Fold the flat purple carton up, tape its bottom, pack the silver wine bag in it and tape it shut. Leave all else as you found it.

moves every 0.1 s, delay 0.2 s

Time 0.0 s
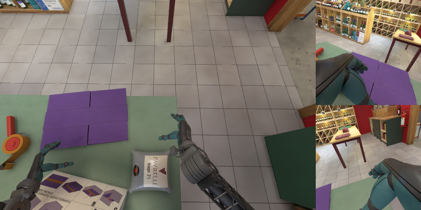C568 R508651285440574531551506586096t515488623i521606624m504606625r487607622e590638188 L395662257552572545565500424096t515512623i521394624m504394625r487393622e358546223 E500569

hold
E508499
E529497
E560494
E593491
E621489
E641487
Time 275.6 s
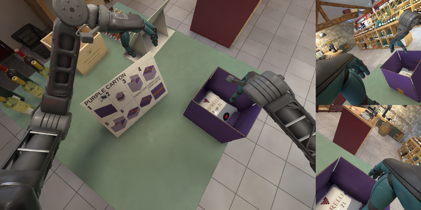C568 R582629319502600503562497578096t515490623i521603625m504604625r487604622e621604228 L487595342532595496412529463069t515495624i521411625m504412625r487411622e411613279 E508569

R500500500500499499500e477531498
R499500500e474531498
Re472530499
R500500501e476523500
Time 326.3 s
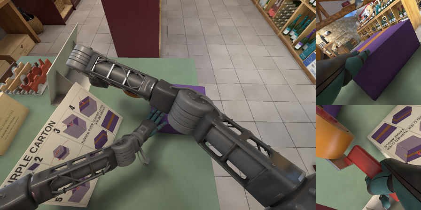C557 R438617369498543590480588458000t531578588i521605622m503543580r492520577e520581298 L493658313516595527453531418031t556396575i527356595m504345600r482355596e399594234 E475558

R498502497r500500498e494494497 Li499504505m503515515
R499501498m500503497r500500498e496495497 Li499505506
Lm503515515
Rr500500497 L500511494495501502500m503515514
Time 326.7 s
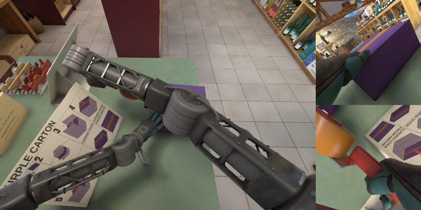C557 R435618370498543590480588458000t532578588i521605622m503543580r492519575e516578295 L493658314516595527453531418030t556396575i527357597m504346601r482355598e399594234 E475558

Rm500503497r500500496
Rm500504497r500500495 Li499504504
R502500497
R504500497 Lr500505506
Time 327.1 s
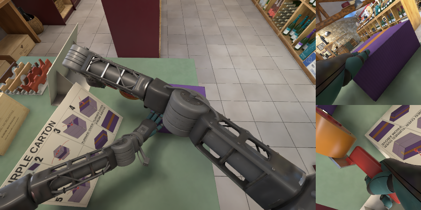C557 R435618370498543590480588458000t532578588i521605622m503544580r492520572e516578295 L493658314516595527452531418030t556396575i527357598m504347602r482356598e399594234 E475558

R506500497r500500498 Li500503503
R506499496r500500496e507497506 Lm503515514r501505505
R506499496499500498500r500500495e507494506
R505498497e504495504 Lr500504504
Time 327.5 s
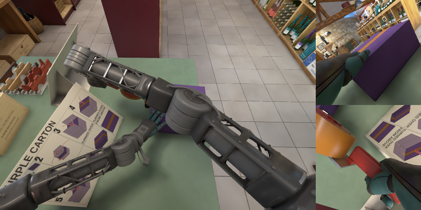C557 R437617369498543590480588458000t532578588i521605622m503545580r492520570e519578298 L493658314516595527452532418030t556396575i527357597m504346602r482355598e399594234 E475558

R506499497e504497504 Lr500505505
R506500497e504496504
R506499497e503495504
R505499497498500497500e504494502 Lm503516514r501505505
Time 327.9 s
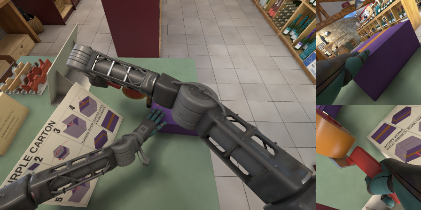C557 R439616369498542591480589458000t532578588i521605622m503545580r492520568e523577300 L493658314516595527452531418030t556396575i527357597m504346602r482356598e399594234 E475558

R506499497e504494502 Li499503503
R507498497e505494502
R507498497e506494502 Li499503504
R507501497 Lr500504504
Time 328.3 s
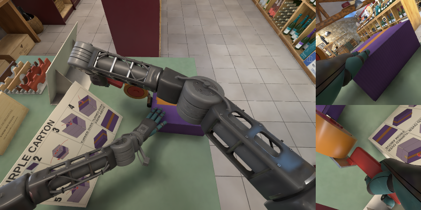C557 R441615369498543590480588458000t532578588i520605622m503545580r492520567e526575302 L493657314516595527452531418029t556396575i527357597m504347602r482356598e399594234 E475558

R507501497
R507500497 Li500503503
R507500497 Li500502503
Lm503516515
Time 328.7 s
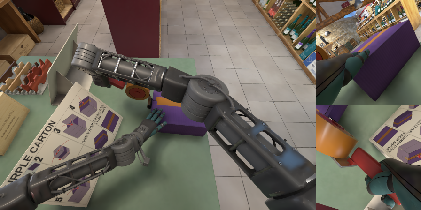C557 R443615369499543590479588458000t532578588i520606622m503545580r493519566e529575304 L493657314516595527452531418030t556396575i527357597m504346601r482356598e399594234 E475558

R503501498
Li499505505
R501501498499499497500 L501501498500500500500i499506506
Li499505505
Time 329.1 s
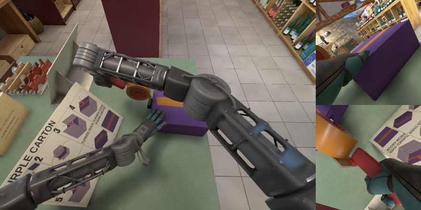C557 R444615368499543590479588458000t532578588i520606622m503545580r493519566e530575305 L493657313516595527452531418030t556396575i527356597m504346601r482355597e399594234 E475558

Li500501501r500501501
Lr500497498
R501500499499500497500 Li500499499m501511510r500497497
Li500497497r500497497
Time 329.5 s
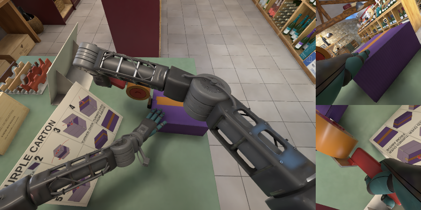C557 R444615368498543590479588458000t532578588i520606622m503545580r493519566e530575305 L493656314517594529453534419026t556396575i526360601m506350606r482359601e398595233 E475558

R504501499499499495500 Li501497496m501510509
R507501499 Lm501510509r500501500
R508500499
R507501499 Lm500509508r500501500
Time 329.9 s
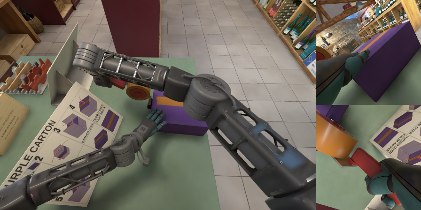C557 R445615368498543590479588458000t532578588i520606622m503545580r493519566e531575305 L493656314517594529453533419028t556396575i527357597m506350606r483358601e399595233 E475558

R505503499 Lr500496495
R503508500 Lm500508507r500495494
R503511500 Lm500507506r500495493
R503512499 Lm499506506r500496494
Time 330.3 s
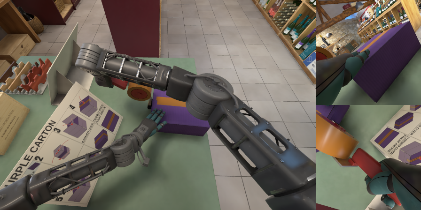C557 R446615368498543590479588458000t532578588i520606621m503545580r493519566e532576306 L493656314517594529452533419028t556396575i527357597m505350606r483358602e398595233 E475558

R503511499 Lm499506505r500501500
R503511499 Lm500505505
R504509500 Lr500499499
Lr499497497
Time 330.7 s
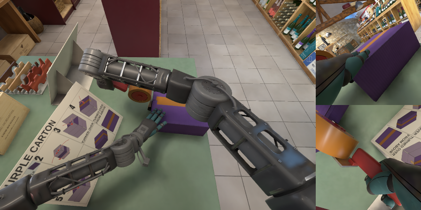C557 R446620368498543590479588458000t532578588i520606621m503545580r493519566e532578306 L493657313516594529452533419029t556396575i527357597m505349604r483358601e399595234 E475558

R503500499 Lm500505505r499497496
R503494499 Lm500504505r499498497
R503490500 Lm500504505r500498497
R503489500 Lm500504504r500498498
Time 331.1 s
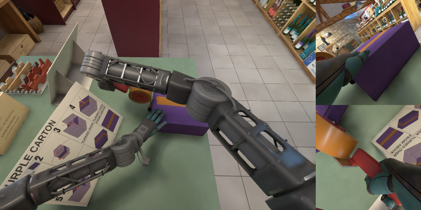C557 R446621368498543590479588458000t532578589i520606621m503545580r493519567e532579306 L493657313516595528452533418029t556396575i527357597m505348603r482356599e399594234 E475558

R503489499
R503489499 Lr500498497
R503489500 Lr500497496
R503489500 Lr500498497
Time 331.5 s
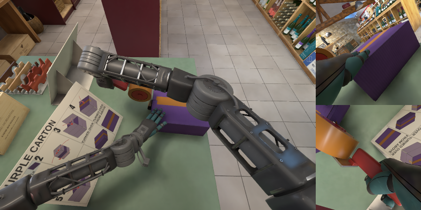C557 R446616368498543590479588458000t532578589i520606621m503545580r493519567e532577306 L493657313516595528452532418030t556396575i527357597m504347603r482355598e399594234 E475558

R502492500 Lr500498498
R502496500 Lr500498498
Lm500504504
Lr500499498
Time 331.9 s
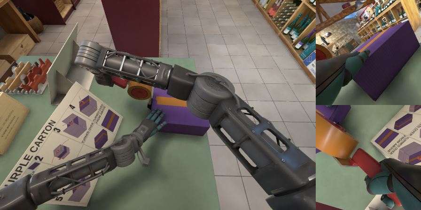C557 R446613368498543590479588458000t532578589i520606621m503545580r493519568e533575306 L493657313516595528452532418030t556396575i527357597m504347602r482355597e399594234 E475558

hold
hold
R503500500 Lr500498498
Lr500499499
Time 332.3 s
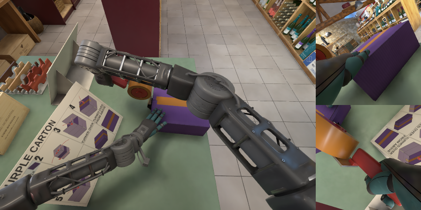C557 R446613368498543590479588458000t532578589i520606621m503545580r493519568e532575306 L493657313516595528452532418030t556396575i527357597m504347602r483355598e399594234 E475558

R504500500 Lr500498497
R503498499
R503494499 Lm499504505
R503490500 Lr499498498
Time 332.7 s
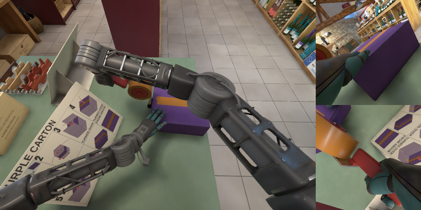C557 R447613368499543590479588458000t532578589i520606621m503545580r493519568e533575306 L493657313516595528452532418030t556396575i527357597m504347602r483355597e399594234 E475558

R503488500 Lr500499499
R502488500 Lm500504504r499498497
R502489499 Lr500499498
R503489499
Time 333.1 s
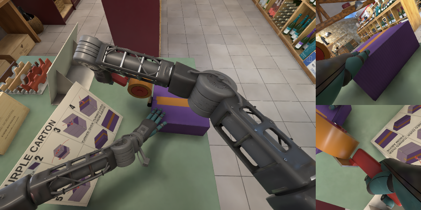C557 R447608368498543590479588458000t532578589i520606621m503545580r493519567e533573307 L493657313516595528452532418030t556396575i527357597m504347602r482354597e399594234 E475558

R503489499 Lr500499498
R503489500 Lr500499499
R503489500
R502492499 Lm500503504r500499498
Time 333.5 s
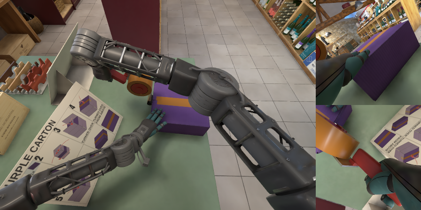C557 R448604368499543590479588458000t532578589i520606621m503545580r492519568e533571307 L493657313516595528452532418030t556396575i527357597m504347602r482356599e399594234 E475558

Lr500497496
R499498499 Lr500498497
Lm501503503r500500499
Lm501504504
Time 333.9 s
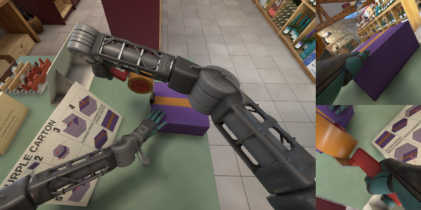C557 R448602368499543590481589458000t532578589i520606621m503545581r492520568e533570307 L493657313516595528452532418030t556396575i527357597m504346602r482354597e398594234 E475558

hold
Lm501503503
Lr500499497
R501499500498500498500
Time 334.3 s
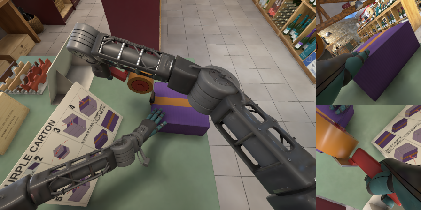C557 R448601368499543590481589458000t532578589i520606621m503545581r492520568e533570307 L493657313516595528452533418030t556396575i527357597m504347603r483356599e398594234 E475558

Lr499498497
Lm500502503r499498496
R500500499 Lr499498496
R501503500 Lr499499496
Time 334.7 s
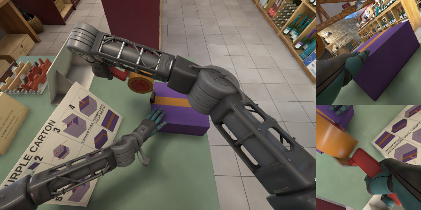C557 R448601368499544590482588457000t532578589i520606621m503545581r492520568e532570307 L493657313516595528452532418030t556396575i527357597m504347602r483356599e398594234 E475558

R502507501499500499500 Lm501501501r499499496
R501512502499500500500 Lr500499496
R499517502499500501500 Lr500499500
R495519502499500502500 Lm500502502
